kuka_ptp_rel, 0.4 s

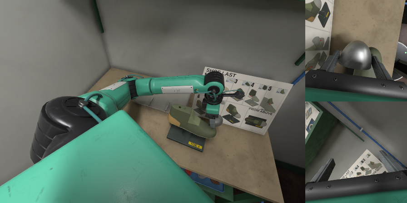R joints 11 31 -3 130 -146 38 48, 607 -243 381, 91 40 7, 34 -67 -66, 110. L joints 50 36 -54 111 -116 89 -6, 557 114 169, 14 -29 -95, -92 -40 -1, 78. Torso joints 725. Base. Head 47 49. Camera 108 57 692, 44 48 -76, 73 -68 0

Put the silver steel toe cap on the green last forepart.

R: PTP_REL {A1 0.07, A2 -0.01, A3 -0.06, A4 -0.10, A5 0.00, A6 -0.01, A7 -0.02}
L: PTP_REL {A1 -3.66, A2 0.93, A3 -1.51, A4 5.18, A5 -3.00, A6 -1.62, A7 3.73}
L: GRIP(68.7)
